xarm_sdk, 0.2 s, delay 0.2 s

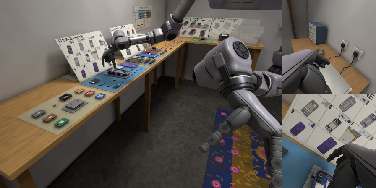R 456 -601 65, -2 6 -100, 62 -78 -6, 56, tips 15 -2 124, 25 94 126, 5 44 74, -11 40 66, -27 37 59. L 386 430 206, 60 28 -75, 47 -88 5, 96, tips 15 12 123, 26 -105 124, 5 -106 125, -16 -106 122, -40 -102 103. Base. Camera 609 565 457, -28 -83 -48, -95 32 -1
right.set_servo_cartesian([456.5, -601.2, 64.9, -176.5, -1.1, 38.2])
right.set_gripper_position(492)
right.move_thumb(15.3, -1.8, 124.2)
right.move_index(24.8, 94.0, 126.4)
right.move_middle(5.0, 43.6, 74.3)
right.move_ring(-11.3, 40.1, 66.1)
right.move_little(-27.0, 37.4, 59.5)
left.set_servo_cartesian([386.0, 429.7, 205.8, 176.0, -41.4, 30.7])
left.set_gripper_position(850)
left.move_thumb(15.0, 12.0, 123.1)
left.move_index(25.9, -105.4, 124.4)
left.move_middle(5.0, -106.2, 125.3)
left.move_ring(-16.1, -106.4, 121.7)
left.move_little(-39.7, -102.0, 103.2)
base.move(0.0, 0.0, 0.0)

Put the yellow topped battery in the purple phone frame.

right.set_servo_cartesian([441.3, -613.7, 73.1, -178.2, 3.8, 60.2])
right.set_gripper_position(400)
right.move_thumb(15.4, 6.6, 124.3)
right.move_index(24.5, 89.8, 125.6)
right.move_middle(5.0, 43.7, 74.4)
right.move_ring(-11.3, 40.3, 65.7)
right.move_little(-27.0, 37.4, 59.6)
left.set_servo_cartesian([385.7, 429.7, 205.7, 176.0, -41.4, 30.7])
base.move(0.0, -0.2, 0.0)
